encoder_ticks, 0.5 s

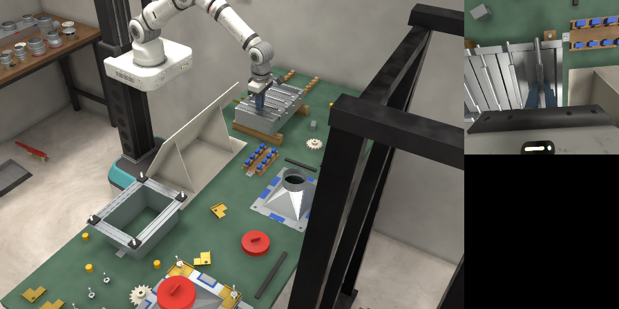R joints 5 49 70 1 62 -10, 727 -62 123, 0 1 -100, 7 -100 -1, 11. Torso joints 532. Base. Camera 1487 -1244 1051, -46 61 -64, 80 60 -1
2110,2601,2840,2054,2749,1936,11,532,0,0,2048

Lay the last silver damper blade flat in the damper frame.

2109,2621,2846,2050,2723,1938,0,532,0,0,2048
